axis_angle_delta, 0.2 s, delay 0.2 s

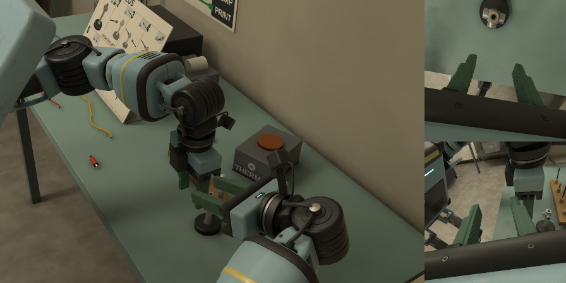R 564 -102 247, -45 85 -27, 88 47 0, 42. L 579 22 133, 1 1 -100, 23 -97 0, 54. Base. Camera 326 -667 779, 31 75 -58, 94 -33 8

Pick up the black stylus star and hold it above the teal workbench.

right position: 0.0 0.0 0.0
left position: 3.7 2.1 -0.1; rotation: -0.02 0.01 -1.00 1.8
base: 0.0 0.0 0.0
